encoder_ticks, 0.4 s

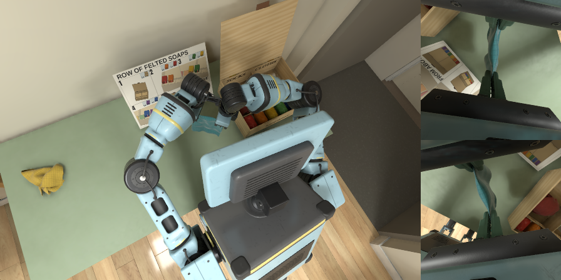R joints 142 24 -80 100 110 -101 35, 456 -67 1067, 4 5 -100, 71 -71 -1, 4. L joints 148 9 -94 72 -62 97 105, 523 6 1067, -4 -4 -100, -65 76 -1, 4. Torso joints 342. Base. Camera 224 201 1868, 22 -23 -95, -49 -87 10
3660,2324,1141,3182,3301,894,2443,4,3734,2150,973,2870,1346,3147,3244,4,342,0,0,2048

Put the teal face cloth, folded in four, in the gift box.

3675,2388,1124,3184,3315,889,2246,4,3751,2103,966,2831,1364,3133,3379,5,342,0,0,2048
